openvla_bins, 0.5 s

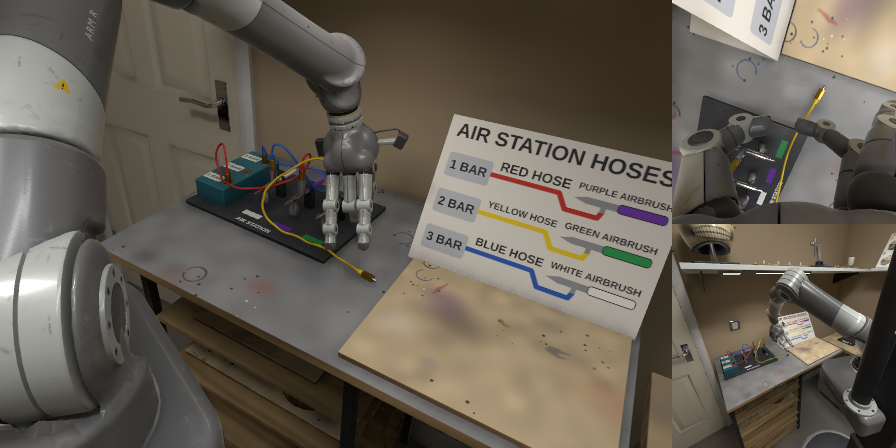R 55 -30 932, 21 81 55, -28 59 -76, 26, tips 0 -26 158, 30 123 158, 0 24 160, -30 124 157. Camera 1498, 3 -84 -55

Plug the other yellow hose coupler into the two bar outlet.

120 142 112 89 158 77 44 128 128 128 128 128 128 128 128 128 128 128 128
